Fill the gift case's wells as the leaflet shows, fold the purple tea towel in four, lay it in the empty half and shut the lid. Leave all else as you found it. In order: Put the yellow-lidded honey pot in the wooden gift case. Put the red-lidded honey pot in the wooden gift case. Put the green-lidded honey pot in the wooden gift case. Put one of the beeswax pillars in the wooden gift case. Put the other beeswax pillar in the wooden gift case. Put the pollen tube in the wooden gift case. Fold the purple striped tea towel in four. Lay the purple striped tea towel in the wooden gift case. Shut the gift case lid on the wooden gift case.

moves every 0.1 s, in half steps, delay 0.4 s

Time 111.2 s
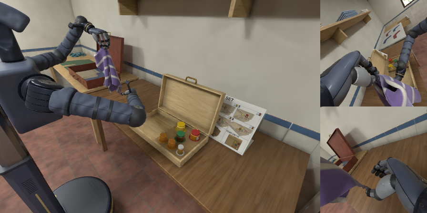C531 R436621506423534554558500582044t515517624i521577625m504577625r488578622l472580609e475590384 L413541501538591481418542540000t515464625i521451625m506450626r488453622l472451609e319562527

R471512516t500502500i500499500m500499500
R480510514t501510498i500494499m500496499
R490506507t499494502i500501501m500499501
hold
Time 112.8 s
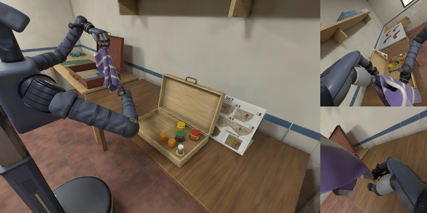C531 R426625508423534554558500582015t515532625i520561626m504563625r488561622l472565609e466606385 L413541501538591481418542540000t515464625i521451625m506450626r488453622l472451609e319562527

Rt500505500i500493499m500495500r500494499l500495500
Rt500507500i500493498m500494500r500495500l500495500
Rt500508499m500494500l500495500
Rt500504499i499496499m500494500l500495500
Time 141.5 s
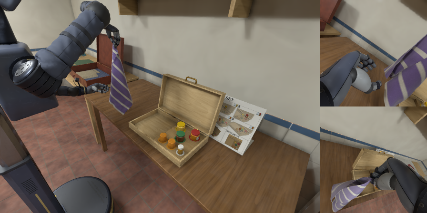C531 R429537504508600502598492516000t512548623i523549625m503552626r488547622l472549609e437498427 L397621515596526490486516402040t515481624i521426625m504426625r488425622l472423609e270604482

hold
hold
hold
hold
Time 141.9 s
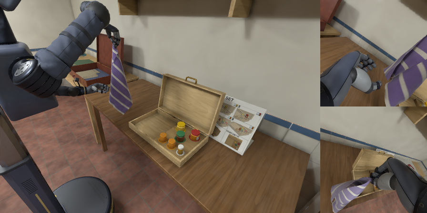C531 R429537504508600502598491516000t512548623i523549625m503552626r488547622l472549609e437498427 L397621515596526490486516402040t515481624i521426625m504426625r488425622l472423609e270604482

hold
hold
hold
hold
hold
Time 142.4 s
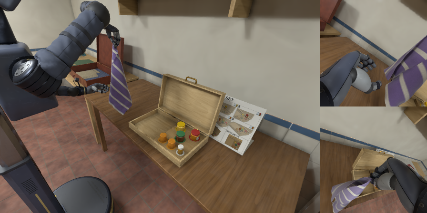C531 R429537504508600502598491516000t512548623i523549625m503552626r488547622l472549609e437498427 L397621515596526490486516402040t515481624i521426625m504426625r488425622l472423609e270604482

hold
hold
hold
hold
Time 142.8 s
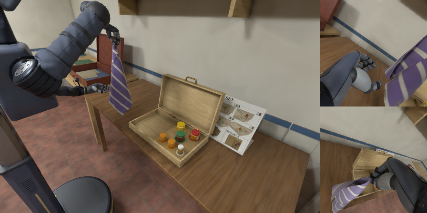C531 R429537504508600502598491516000t512548623i523549625m503552626r488547622l472549609e437498427 L397621515596526490486516402040t515481624i521426625m504426625r488425622l472423609e270604482

hold
hold
L521496498t500495500i500504500m500505500r500505500l500505500
L542492497e537524502
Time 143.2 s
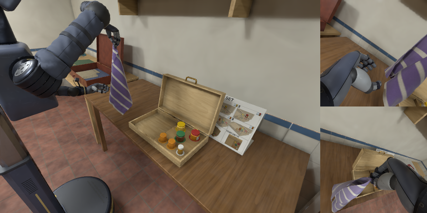C531 R429537504508600502598491516000t512548623i523549625m503552626r488547622l472549609e437498427 L397621515596526490486516402040t515481624i521426625m504426625r488425622l472423609e270604482

L554490496i500504500e547534495
L557490496t501494499i500503500e551528502
L552498495t500499500i500501500e548520508
L544504495t500495499i500502500m500502500
L535508495t500502500i500499500m500500501
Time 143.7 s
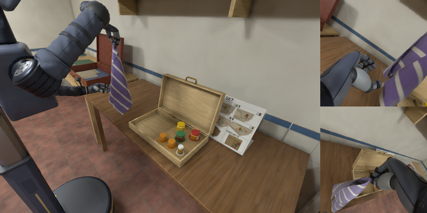C531 R428537504509600502598491516000t512548623i523549625m503552626r488547622l472549609e437498427 L401620515596526490486516402033t515477624i521429625m504429625r488429622l472426609e274606483

L530508495m500499500
L517504497t500503501i500499500m500499500
hold
hold
